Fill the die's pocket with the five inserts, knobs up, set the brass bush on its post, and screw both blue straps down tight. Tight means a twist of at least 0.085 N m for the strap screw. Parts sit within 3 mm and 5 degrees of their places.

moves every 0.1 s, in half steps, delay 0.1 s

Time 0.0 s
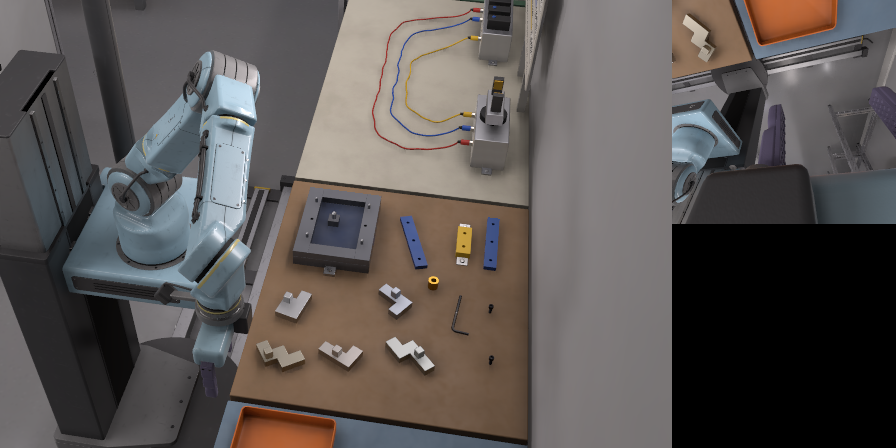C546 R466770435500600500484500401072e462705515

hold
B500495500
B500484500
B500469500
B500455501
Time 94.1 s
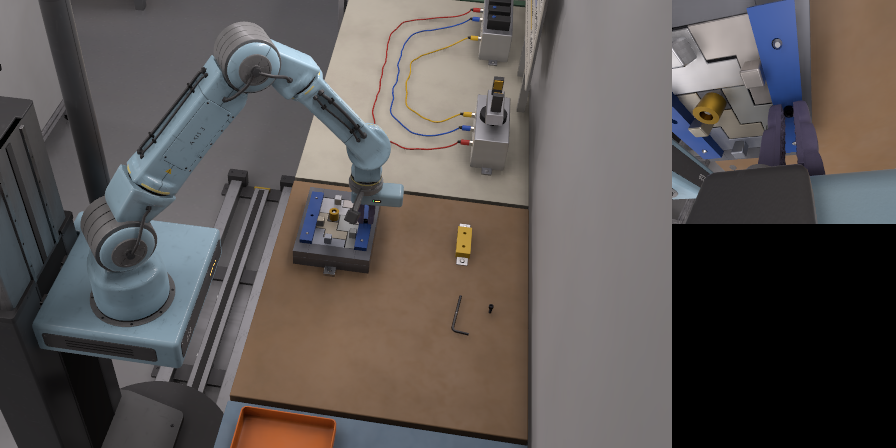C546 R524822561500600500598500479009e468712549

R500500500499620501500
R500500500499618501500
R500500500499618501500e484522554
R500500500499620501500
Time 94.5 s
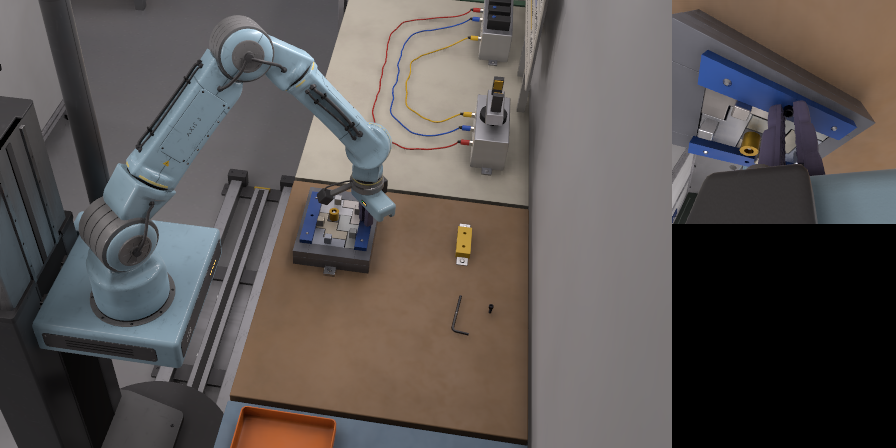C546 R524822561500600500544500410009e465714559

R501500499499620501500
R500500497499620501500e486530556
R500500497500620500500
R499500496500620500500
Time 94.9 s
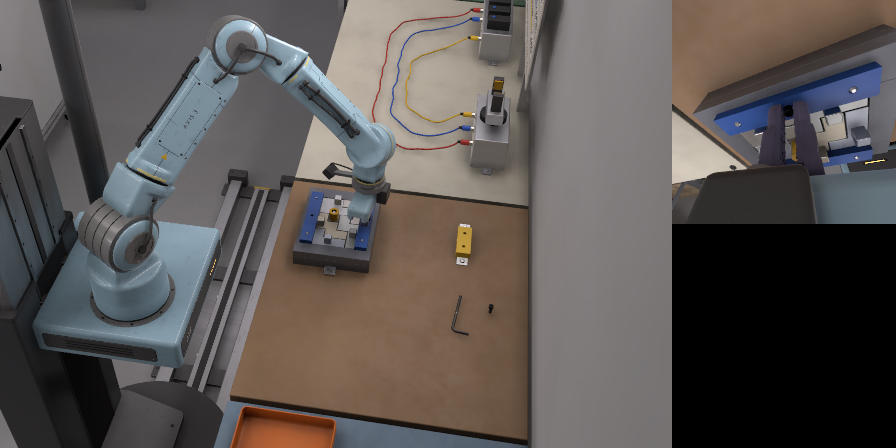C546 R525822561500600500447500415009e461721573

R499502496500620503500e487542552
R499502496500618503500
R496500496499618501500
R497500497500610500515e489546548
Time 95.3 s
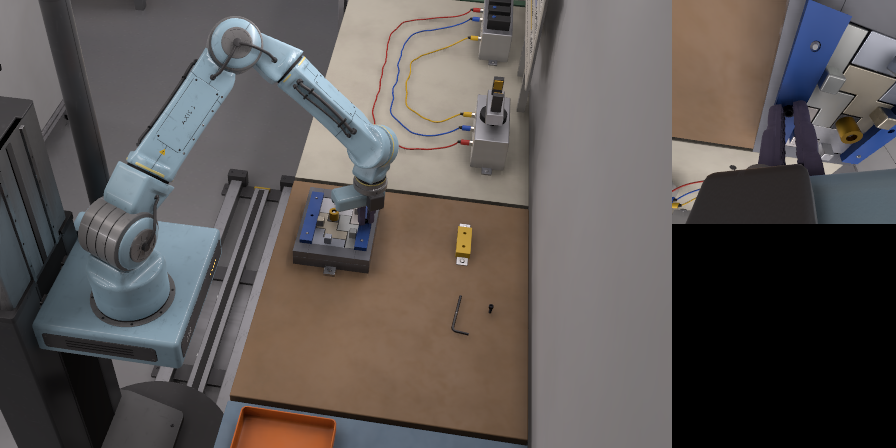C546 R526822560499600500402499478009e459728581

R500500497500570500508
R503500497500518500500
R504502502500454500500
R503502506500404500500
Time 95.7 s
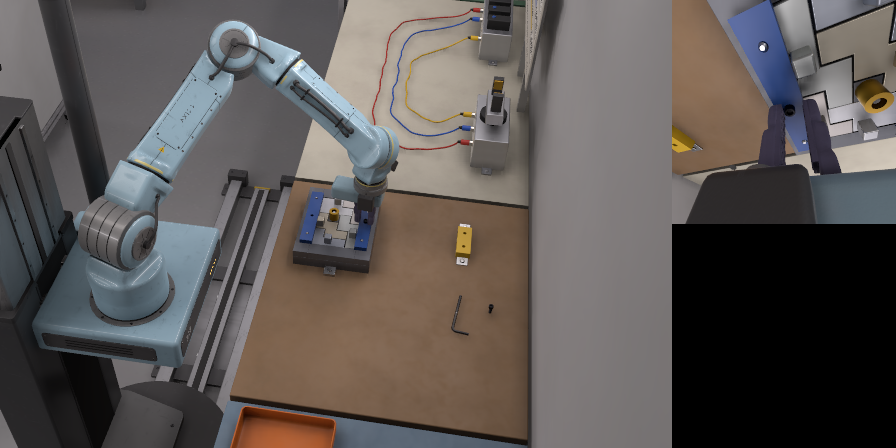C546 R526822560500600500403500524017e459733585

R501500507500384500500
R497500508500382500500e508460455
R495498510500380500500e508462455
R493498507500380500500e510464454
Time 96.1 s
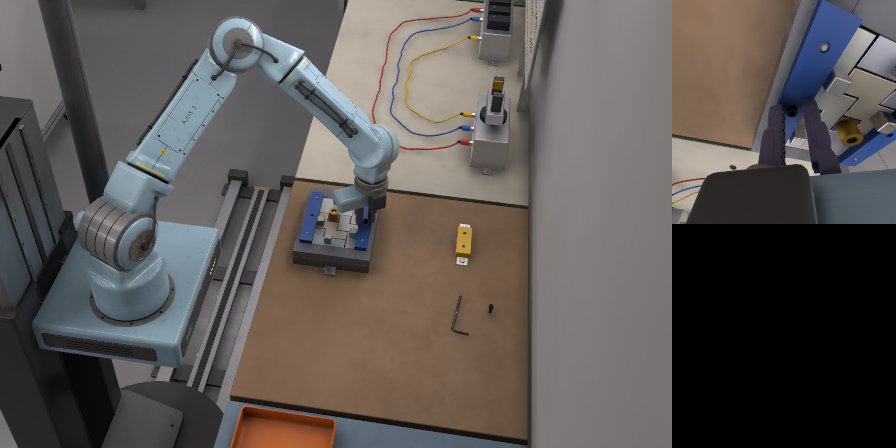C546 R526822561500600500412500452017e460726578

R493500504500382500500e511466452
R491500502500382500500e513470451
R493498501500382500500e513472451
R492498500500380500500
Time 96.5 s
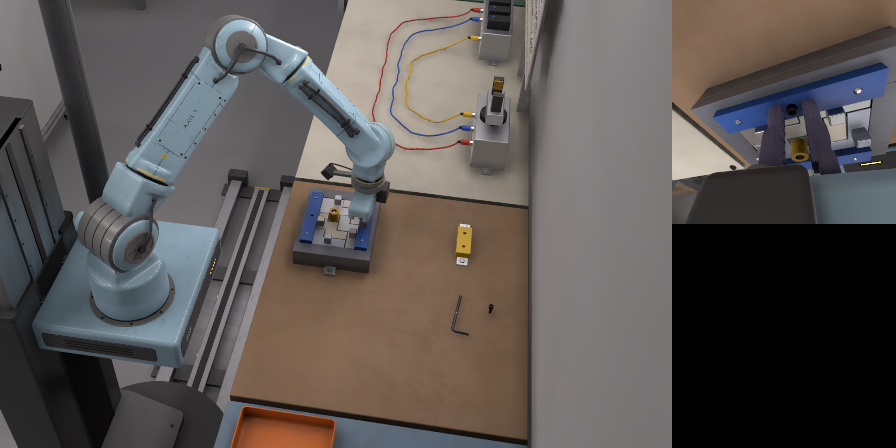C546 R524822562500600500494500400017e463717565

R493500498500382500500
R493500495500382500500
R493500493500382500500
R493498493500382500500e511488455
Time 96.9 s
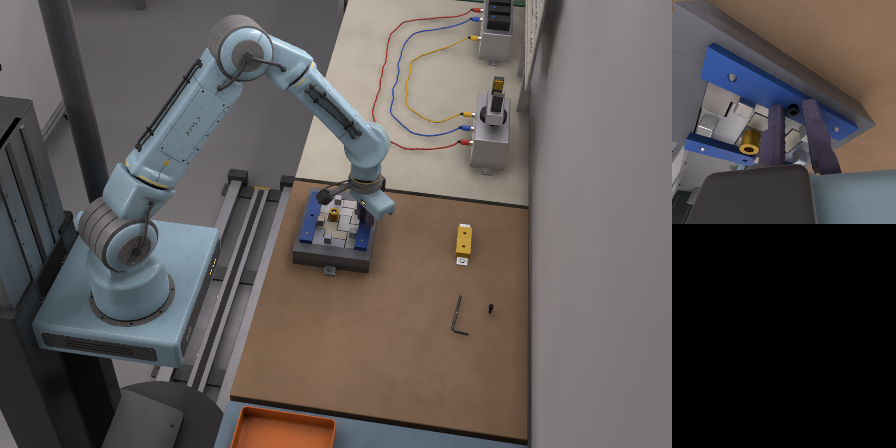C546 R523822562500600500567500426017e466713556

R496500493500382500500e512492457
R499500493500382500500e515494454
R502500490500382500500
R503500492500382500500
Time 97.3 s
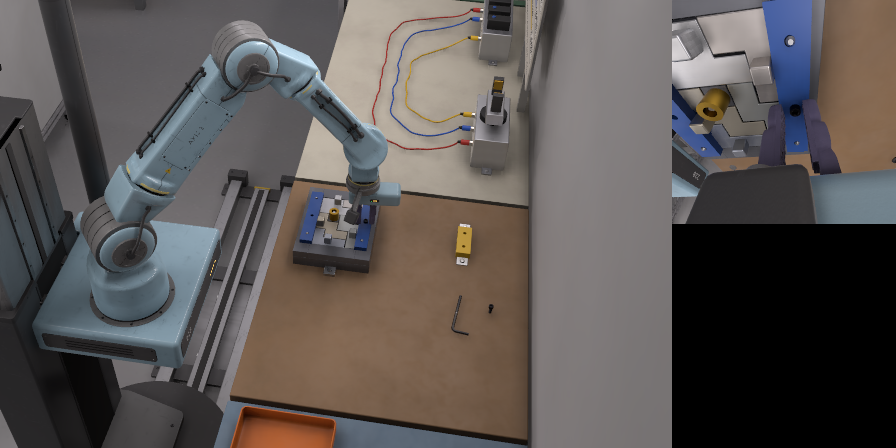C546 R522822560500600499599500516017e469711544

R505500493501380501500
R506500492501382501500e519502459
R507500493500384500500
R507500499500390500483
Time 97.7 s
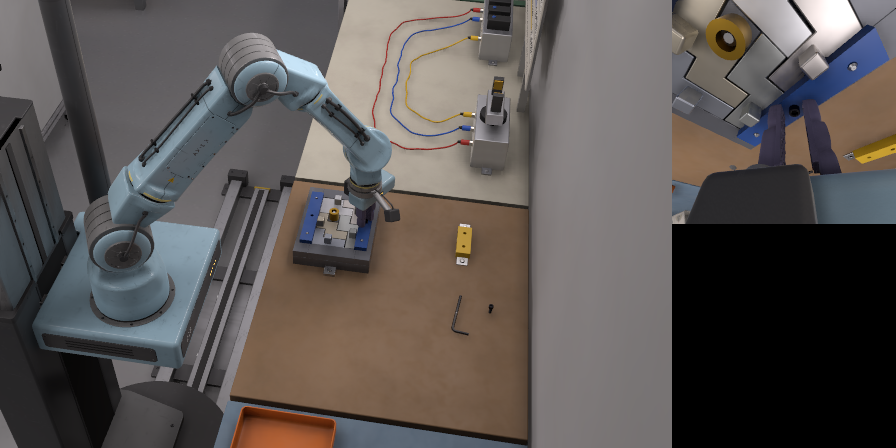C546 R523822558500600500558501581017e473711536

R507500502500430500500
R503500506
hold
hold
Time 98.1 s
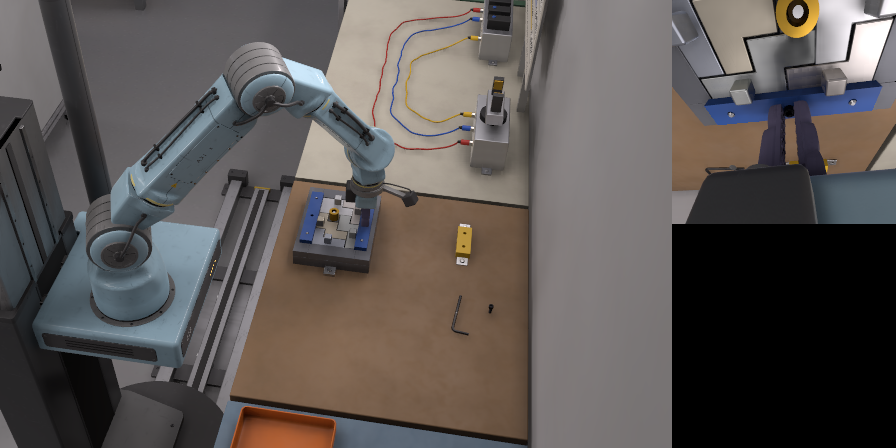C546 R524822559500600500508500600009e475712531

hold
hold
R497500500501546501500
R496500501501592501500
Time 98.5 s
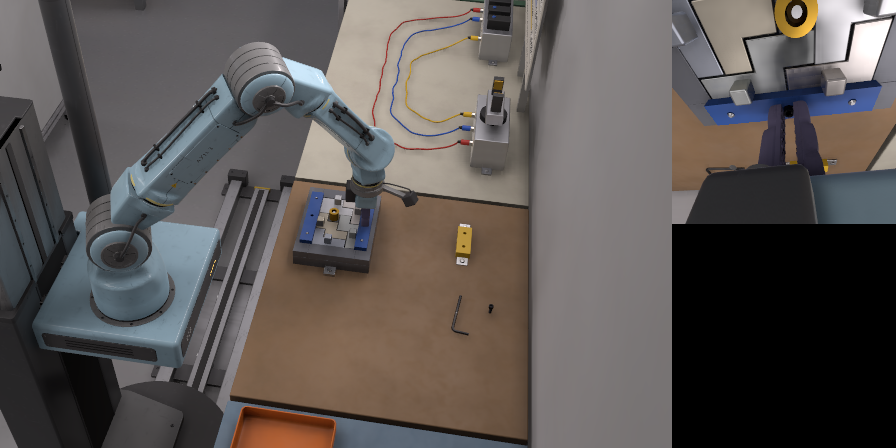C546 R524822559500600500522500598009e475712532

R496498501499610501500
R496498501499610501500e481496544
R496498501499612499500
R497498503499610499500
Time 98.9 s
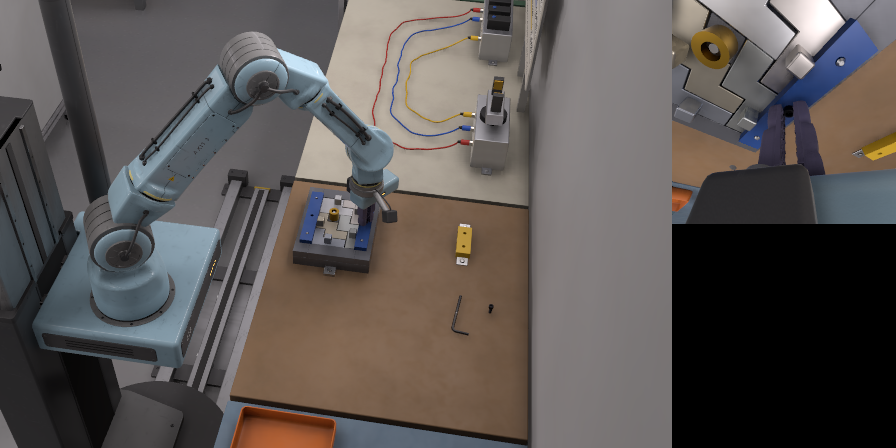C546 R524822560499600500581500559009e472711538

R497498503499610501500
R497498503499612501500
R499498501499610501500e482506549
R499498501499610501500
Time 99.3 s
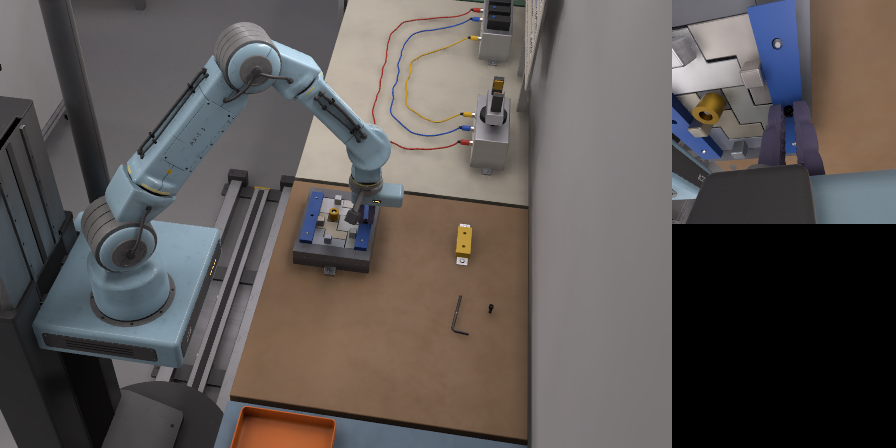C546 R524822561500600500598500480009e469711547

R500498503499612501500
R500498500499610501500
R503498497499610501500
R505500493499610501500e487520549
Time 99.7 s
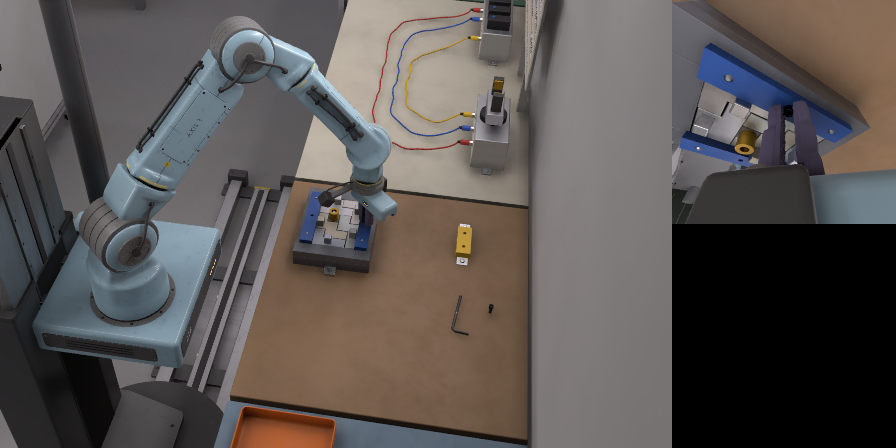C546 R524822561500600501552501414009e466713556

R503500492499612501500
R502500490497610500500
R499500487497610503500
R495500483497610503500e486528547
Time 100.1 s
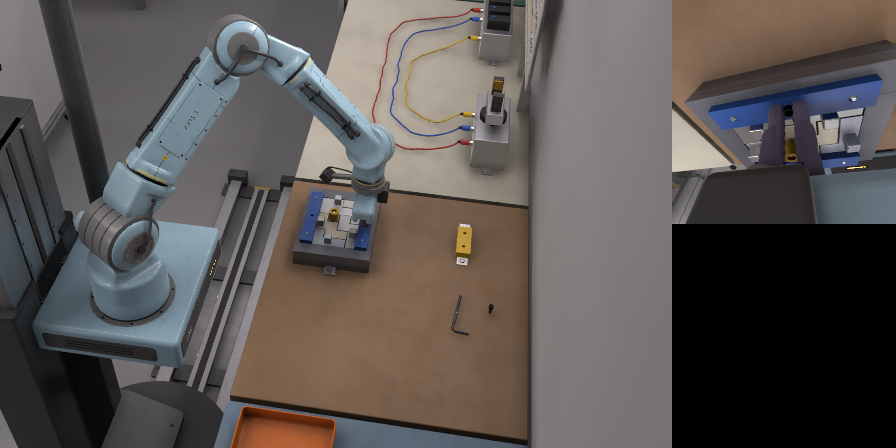C546 R525822561500600501462501407009e462719568

R492500483497612503500e483530550
R490500482497612503500e482532551
R487500485497610503500
R485500486496604504500
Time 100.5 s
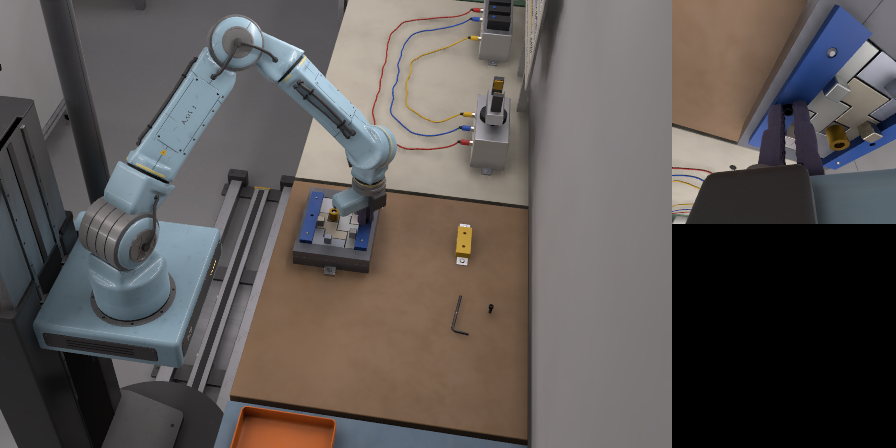C546 R526822561501600502406502465009e459725579

R482500486497566505500
R481500488497524505500
hold
hold
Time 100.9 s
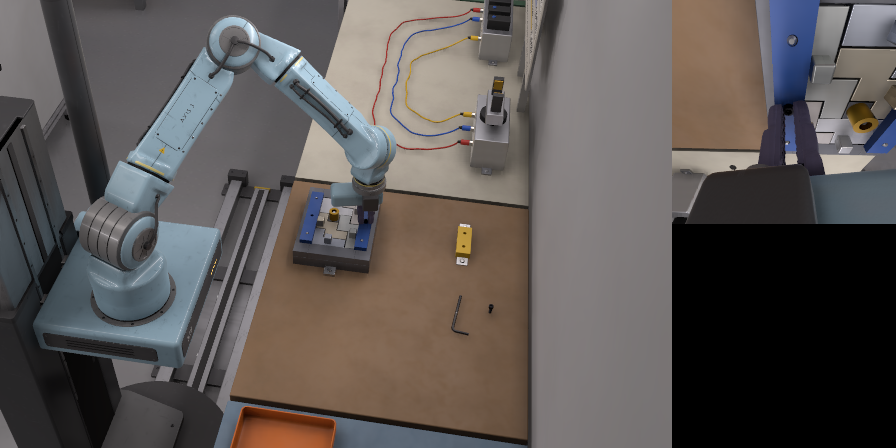C546 R526822560502600501400502494009e458729582

R481500490498540507500
R481500490498572507500
R481500493497552505500
R480500496498518504500
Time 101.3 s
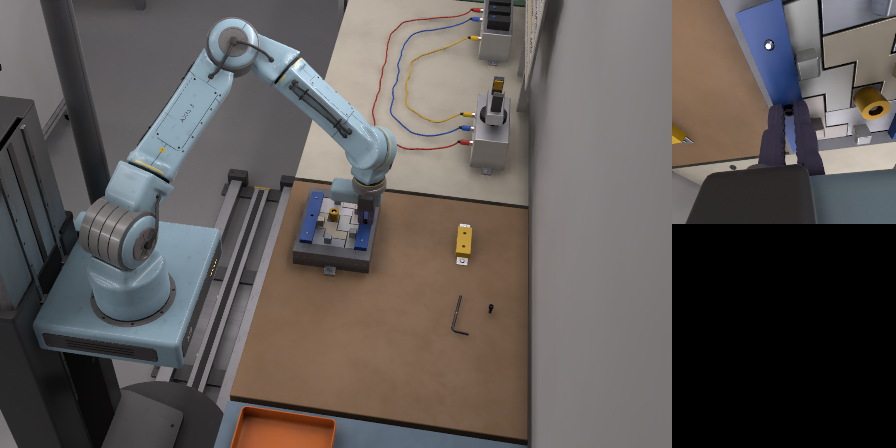C546 R526822560502600500403501525009e457732585

hold
hold
R480500499500538506500e493522519
R480500499500572506500
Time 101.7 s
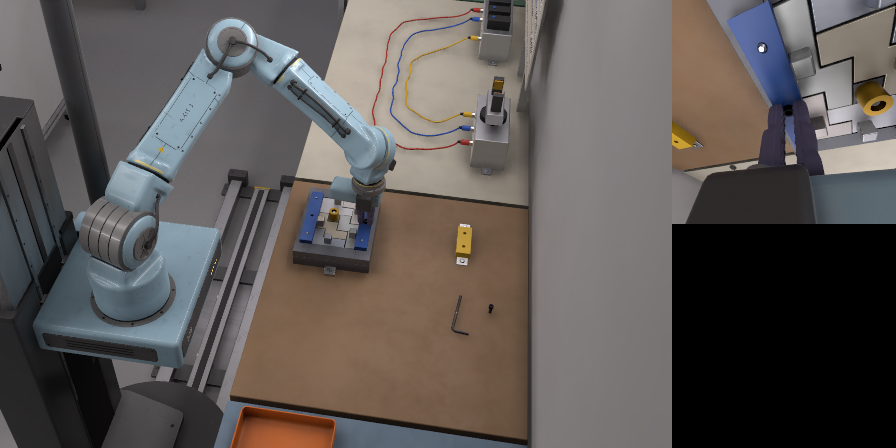C546 R526822560502600500405502532008e456733586

R480500502500552506500
R481500503500518506500
hold
hold
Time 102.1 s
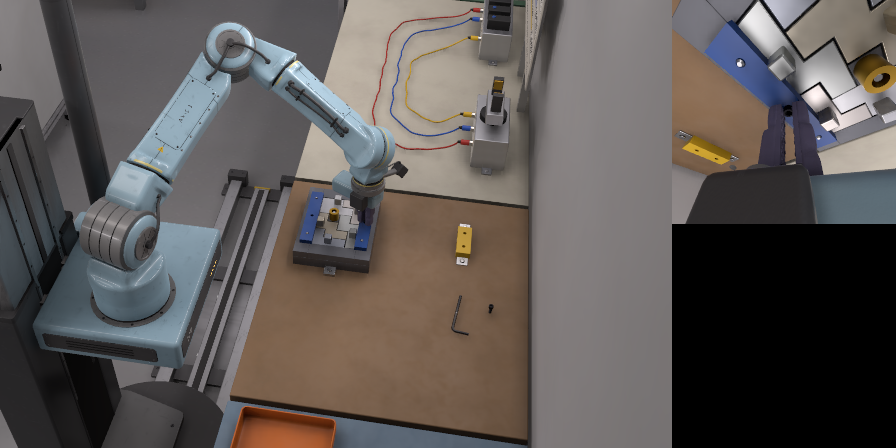C546 R525822559502600499420502560008e455738591

R483502505501510504500
R483500505501516504500
R483502505501512504500
hold
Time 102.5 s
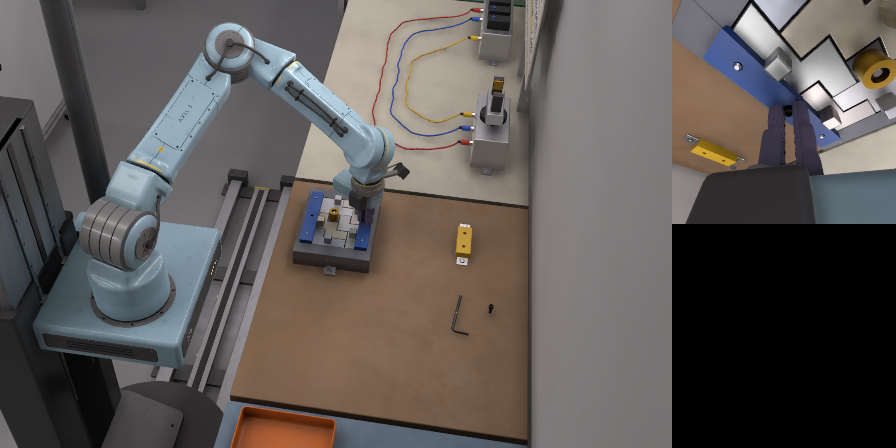C546 R525822559502600499424502565008e455739592

R484502506
hold
R486502505501500507514
R496500501501500507509
